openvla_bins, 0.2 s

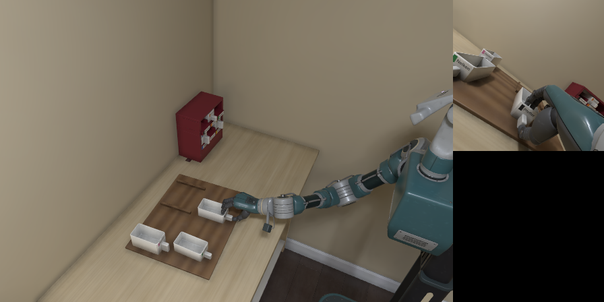R 12 243 1299, -53 52 67, -77 -63 -12, 36, tips 15 20 124, 24 72 125, 6 71 126, -10 40 66, -21 39 60. Base. Camera 1050, 2 -78 -63

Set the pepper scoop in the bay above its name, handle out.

127 129 129 128 128 128 84 128 125 128 128 125 128 128 125 128 128 128 128 128 128 128 128 128 128
